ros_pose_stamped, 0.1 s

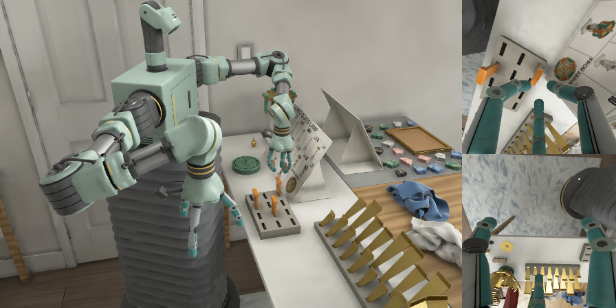R 336 -452 372, 0 0 -100, 0 100 0, 142, tips 0 -82 147, 71 41 147, -71 41 147. L 402 201 161, 0 0 -100, 3 100 0, 31, tips 0 24 147, 21 -12 147, -21 -12 146. Base. Camera 612 -1128 969, -26 83 -49, 96 28 -3
right_pose: {position: {x: 0.3359, y: -0.4521, z: 0.3720}, orientation: {x: 0.001, y: 1.000, z: 0.001, w: 0.001}}
right_gripper: {position: 0.1421}
right_thumb: {thumb_x: 0.0000, thumb_y: -0.0818, thumb_z: 0.1467}
right_index: {index_x: 0.0708, index_y: 0.0408, index_z: 0.1467}
right_middle: {middle_x: -0.0707, middle_y: 0.0408, middle_z: 0.1467}
left_pose: {position: {x: 0.4019, y: 0.2005, z: 0.1611}, orientation: {x: 0.017, y: 1.000, z: 0.000, w: 0.002}}
left_gripper: {position: 0.0315}
left_thumb: {thumb_x: 0.0000, thumb_y: 0.0235, thumb_z: 0.1466}
left_index: {index_x: 0.0207, index_y: -0.0119, index_z: 0.1465}
left_middle: {middle_x: -0.0206, middle_y: -0.0119, middle_z: 0.1462}
base: {forward: 0.0000, left: 0.0000, turn_left: 0.000}

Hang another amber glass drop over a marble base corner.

right_pose: {position: {x: 0.3358, y: -0.4518, z: 0.3721}, orientation: {x: 0.001, y: 1.000, z: 0.001, w: 0.001}}
right_index: {index_x: 0.0707, index_y: 0.0408, index_z: 0.1468}
left_pose: {position: {x: 0.4015, y: 0.2026, z: 0.1429}, orientation: {x: 0.017, y: 1.000, z: 0.000, w: 0.002}}
left_index: {index_x: 0.0208, index_y: -0.0119, index_z: 0.1464}
left_middle: {middle_x: -0.0200, middle_y: -0.0120, middle_z: 0.1462}
base: {forward: 0.0000, left: 0.0001, turn_left: 0.000}
